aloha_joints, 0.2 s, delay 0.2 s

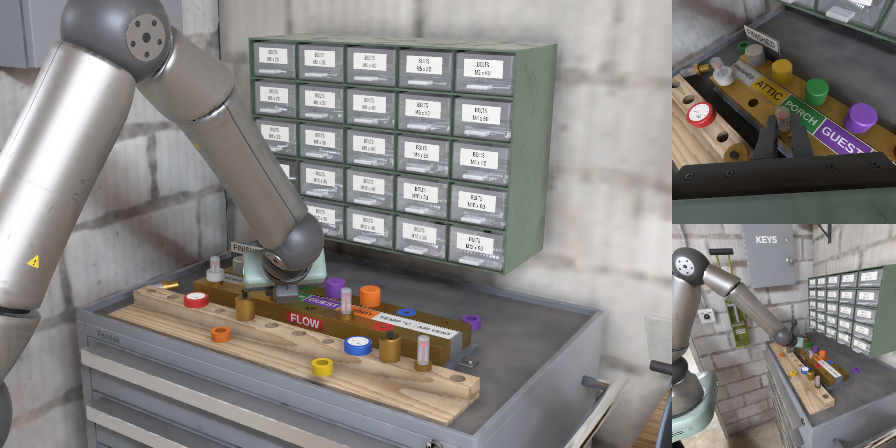R joints 17 26 9 118 92 37 -133, 606 54 52, 59 56 -58, 69 -72 0, 14. Torso joints 537. Camera -329 -656 493, 81 52 -28, 54 -84 0
[0.291, 0.446, 0.154, 2.056, 1.605, 0.647, -2.320, 0.12, 0.537]

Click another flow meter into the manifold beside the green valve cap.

[0.282, 0.477, 0.151, 2.054, 1.602, 0.622, -2.329, 0.08, 0.535]
